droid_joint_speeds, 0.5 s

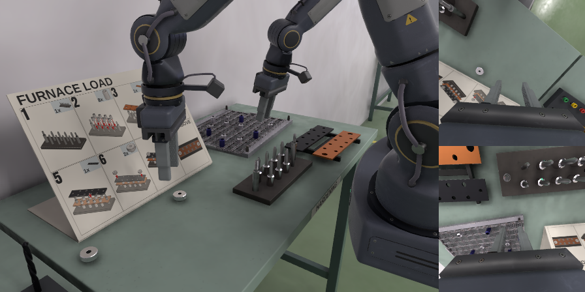R joints -9 31 7 112 -46 39 54, 462 -132 124, 22 -1 -98, 8 100 1, 25. L joints -21 30 -38 100 -2 51 12, 460 291 146, 0 0 -100, -40 92 0, 44. Torso joints 572. Base. Camera 100 716 418, 47 -79 -39, -86 -51 -1

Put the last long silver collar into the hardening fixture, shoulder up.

[0.40, 0.32, 0.10, -0.70, 0.10, 0.16, -0.59, 0.77, 0.00, 0.00, 0.00, 0.00, 0.00, 0.00, 0.00, 0.60, 0.001, 0.000, 0.000, 0.000]
